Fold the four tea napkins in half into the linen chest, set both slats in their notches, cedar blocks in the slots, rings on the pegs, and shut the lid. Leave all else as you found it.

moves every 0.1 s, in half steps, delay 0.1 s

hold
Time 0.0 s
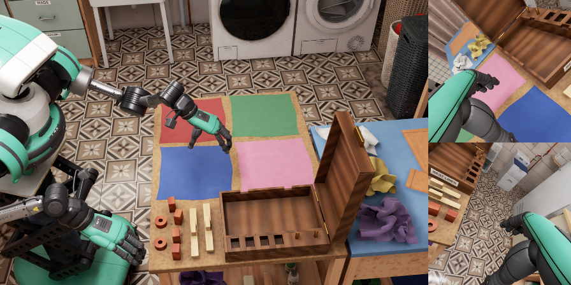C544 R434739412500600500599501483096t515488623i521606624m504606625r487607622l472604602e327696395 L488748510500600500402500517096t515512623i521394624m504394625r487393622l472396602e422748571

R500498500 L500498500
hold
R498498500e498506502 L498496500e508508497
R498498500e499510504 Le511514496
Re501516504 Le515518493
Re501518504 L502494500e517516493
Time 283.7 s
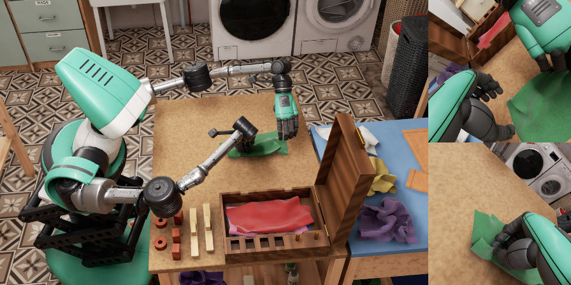C544 R513781539502600500496500600000t514546623i522556625m503547624r488547622l472549610e456746459 L550768549505600500496501600055t515489625i521418625m504418625r488417622l473415609e476745601

L494506489508496501500i500505500m500505500r500505500l500504500
L494506487511494502500t500496499i500502500m500501500l500503500
L493508485513494502500t500499500m500501500l500501500
L493510483513494502500t500496500i500503500m500501500l500501500
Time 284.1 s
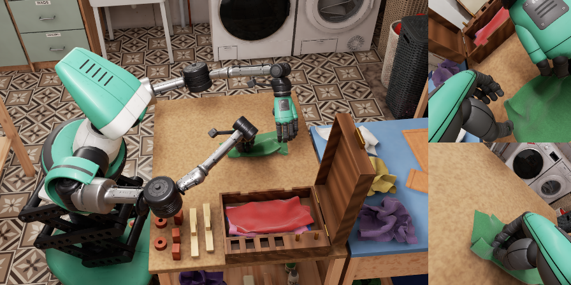C544 R513781539502600500496500600000t514546623i522556625m503547624r488547622l472549610e456746459 L548770546504600508492493599043t515482624i521423625m504423625r488423622l473421609e476745600

L493510483513492502500t500501500i500501500
L493510483513492502500
L493512483514492501500i500499500
L493512483515492503500m500499500
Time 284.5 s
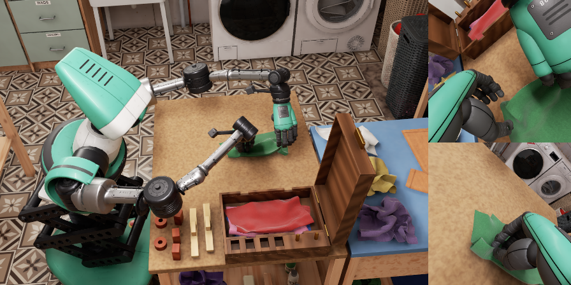C544 R513781539502600500496500600000t514546623i522556625m503547624r488547622l472549610e456746459 L547772543502599516487484598042t515482624i521424625m504424625r488423622l473421609e477744598

L493512483515492503500
L493514485514494501500
L494518489513494502500
L494520491513494502500e500494488
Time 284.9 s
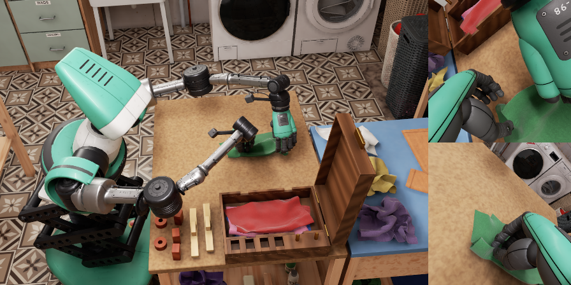C544 R513781539502600500496500600000t514546623i522556625m503547624r488547622l472549610e456746459 L546775540499596527483474595043t515483624i521424625m504423625r488423622l473421609e477744593

L495520493511494502500
L497518494509494503500
L498520498506496501500
L498520502
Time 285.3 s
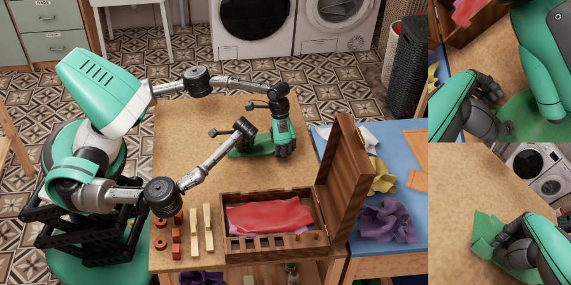C544 R513781539502600500496500600000t514546623i522556625m503547624r488547622l472549610e456746459 L545780539496594534479466592044t515483624i521424625m504423625r488423622l473421609e477744591

L499512504
hold
hold
hold
Lt500495500i500505500m500505500r500505500l500504500
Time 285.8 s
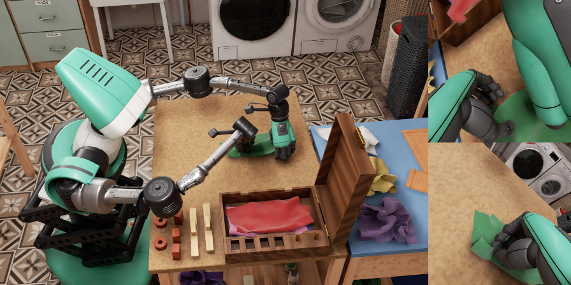C544 R513781539502600500496500600000t514546623i522556625m503547624r488547622l472549610e456746459 L545782540496594534479466591044t515483624i521424625m504423625r488423622l473421609e477745592

L500500502
Li500505500m500505500r500505500l500504500
Lt500496500i500505500m500505500r500505500l500504500
Li500505500m500504500r500505500l500504500
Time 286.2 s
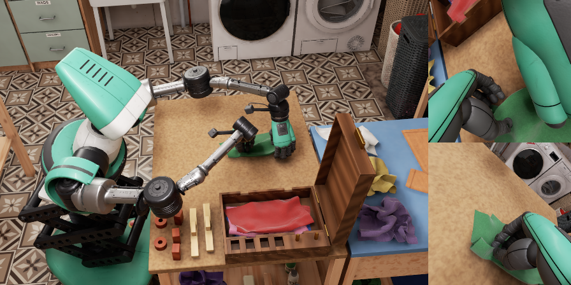C544 R513781539502600500496500600000t514546623i522556625m503547624r488547622l472549610e456746459 L545782540496594534479466592033t515478624i521430625m504429625r488429622l473426609e477745592

Lt500496500i500505500m500505500r500505500l500504500
Lt500496500i500505500m500504500r500505500l500505500
Lt500496500i500505500m500504500r500505500l500505500
Lt499496500i500505500m500505500r500505500l500505500
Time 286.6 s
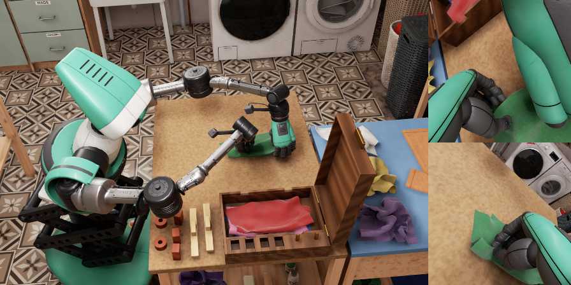C544 R513781539502600500496500600000t514546623i522556625m503547624r488547622l472549610e456746459 L545782540496594534479466592021t516473624i521437626m504435625r488436622l473432609e477745592

Lt499496500i500505500m500505500r500505500l500505500
Lt500496500i500506500m500505500r500505500l500505500
Lt500496500i500506500m500505500r500505500l500506500
Lt500496500i500506500m500505500r500505500l500506500
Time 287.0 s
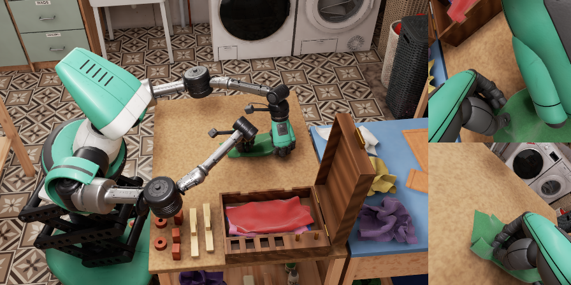C544 R513781539502600500496500600000t514546623i522556625m503547624r488547622l472549610e456746459 L545782540496594534479466592011t515469624i521443626m504441625r488442622l473438609e477745592

Lt500496500i500506500m500505500r500505500l500506500
Lt500495500i500506499m500505500r500506500l500506500
Lt500495500i500506498m500505500r500506500l500506500
Lt500495500m500505500r500506500l500506500
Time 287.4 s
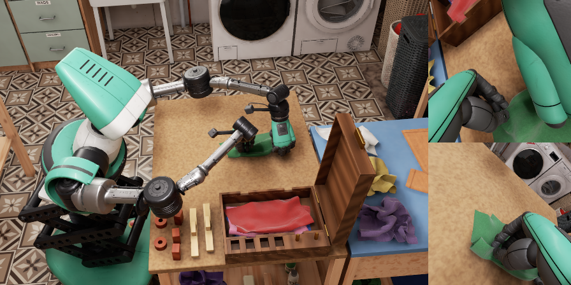C544 R513781539502600500496500600000t514546623i522556625m503547624r488547622l472549610e456746459 L545782540496594534479466592000t515464625i521450625m504448625r488449622l472447610e477745592

Lt500494500m500505500
Lt500493499m500505499
Lt501490497i499504499m500503498
Lt502484494i499509497m500505497
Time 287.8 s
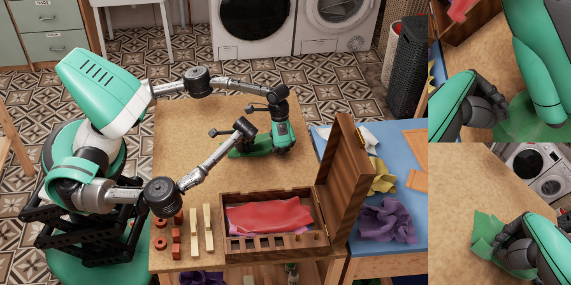C544 R513781539502600500496500600000t514546623i522556625m503547624r488547622l472549610e456746459 L545782540496594534479466592000t515463626i521449626m504450626r488453622l472451610e477745592

Lt502478491i499512495m500507496
L498500500t502479492
L498500502
hold
